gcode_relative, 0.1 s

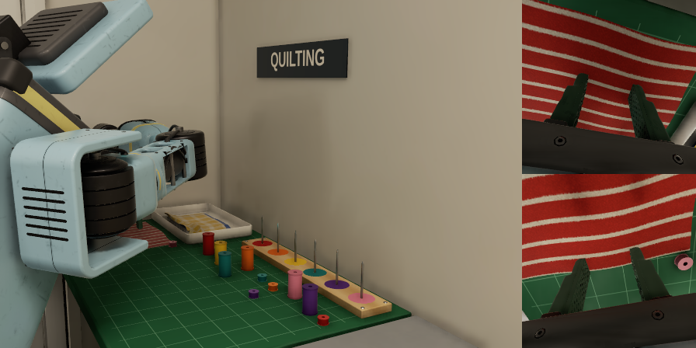R 575 73 56, 2 -2 -100, 81 -59 3, 46. L 672 203 56, 1 -1 -100, 80 -60 2, 46. Base. Camera -518 -760 418, 90 39 -17, 40 -92 0

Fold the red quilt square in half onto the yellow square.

T1 G91 G1 X-0.9 Y4.0 Z-6.3 A0.6 B0.1 C-0.7 S45.7
T2 G91 G1 X-0.7 Y3.1 Z-6.6 A-0.1 B0.0 C-0.6 S45.7
